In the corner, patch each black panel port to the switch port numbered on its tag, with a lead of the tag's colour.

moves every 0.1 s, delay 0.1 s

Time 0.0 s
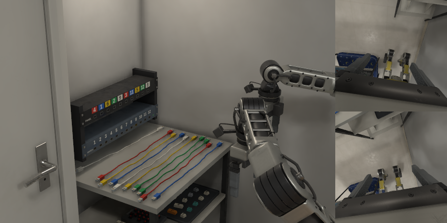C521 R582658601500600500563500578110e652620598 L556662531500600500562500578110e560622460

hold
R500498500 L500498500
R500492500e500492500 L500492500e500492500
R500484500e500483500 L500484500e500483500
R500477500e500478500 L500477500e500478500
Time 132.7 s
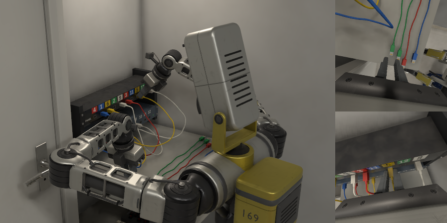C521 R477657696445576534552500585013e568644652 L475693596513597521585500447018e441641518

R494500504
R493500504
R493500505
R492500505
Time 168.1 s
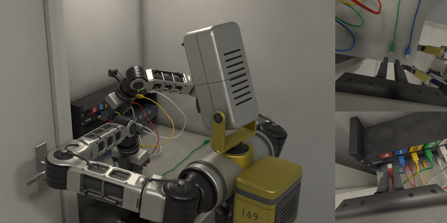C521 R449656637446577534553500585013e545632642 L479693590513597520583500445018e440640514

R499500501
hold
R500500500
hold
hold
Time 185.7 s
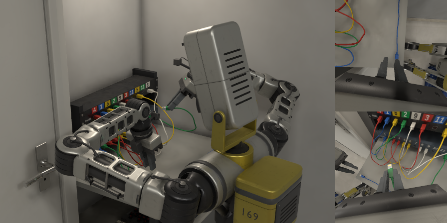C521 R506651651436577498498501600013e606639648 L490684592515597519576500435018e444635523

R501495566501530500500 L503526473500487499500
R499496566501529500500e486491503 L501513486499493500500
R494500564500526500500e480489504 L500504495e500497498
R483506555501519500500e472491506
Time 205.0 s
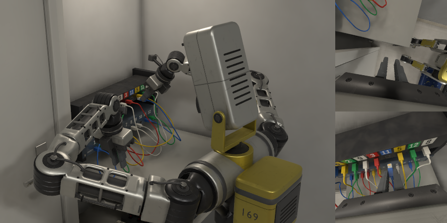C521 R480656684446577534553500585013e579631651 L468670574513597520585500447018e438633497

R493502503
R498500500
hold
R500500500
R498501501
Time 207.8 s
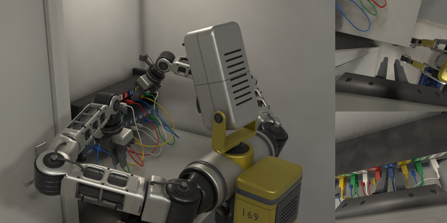C521 R472657688445577533552500585018e570631650 L469669574513597520585500447018e438633497

R509490495
R516481489501500500530
R525472481
R531468473501500502500
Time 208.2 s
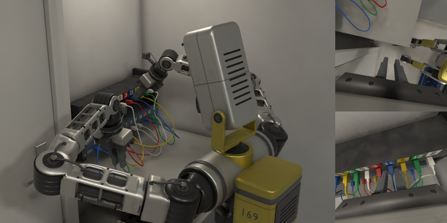C521 R475653686444576534552500585020e573630650 L468670574513597520585500447018e438634497

R532471464502500505500e538495497
R530478457504500507500e540499496
R528483453505500508500e539502495
R526485454506500509500e533505495
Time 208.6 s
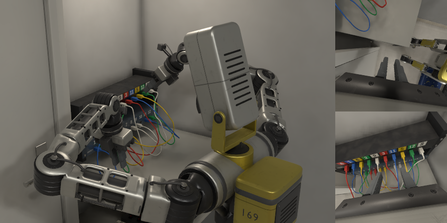C521 R488641672440571537552500585050e589629649 L468670574513597520585500447018e438634497

R521488462505500507500
R515492473503499505500
R507496486
R502499495500500501500
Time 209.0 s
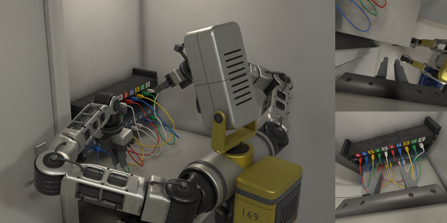C521 R497636657433561542553500585050e600631648 L468669574513597520585500447018e438634497

hold
hold
hold
hold
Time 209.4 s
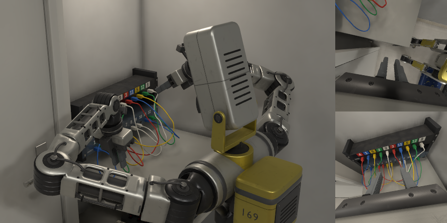C521 R498636654432560542552500585050e600631648 L468670574513597520585500447018e438634497

hold
hold
hold
hold
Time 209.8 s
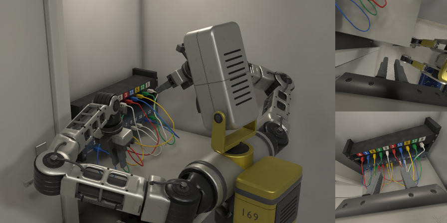C521 R498636654432560542552500585050e600631648 L468669574513597520585500447018e438634497

hold
hold
hold
hold
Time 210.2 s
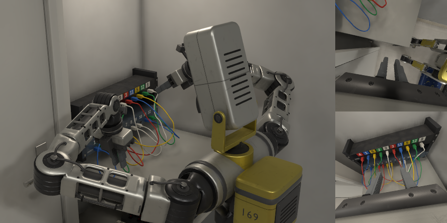C521 R498636654432560542552500585050e600631648 L468669574513597520585500447018e438634497

done
